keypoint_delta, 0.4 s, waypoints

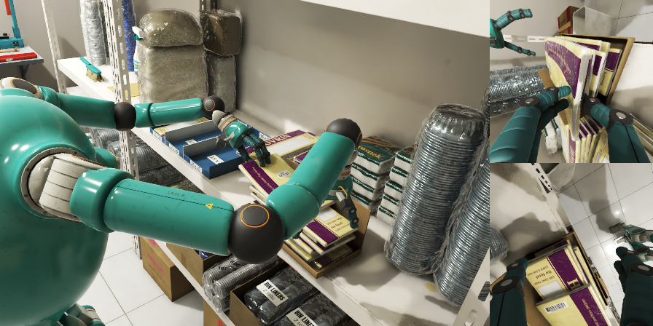R 214 568 713, 0 100 2, -97 0 -23, 126, tips 0 -75 146, 12 74 147, -12 74 146. L 81 575 1011, 66 49 -56, -30 86 41, 9, tips 0 17 146, 12 -9 147, -12 -10 148. Base. Camera 1564, 3 50 87, 100 -5 0

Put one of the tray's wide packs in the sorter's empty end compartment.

R500500500t500500500i500500501m500500500 L506406491494511508490529513t500491497i500507497m500509497 B500500500
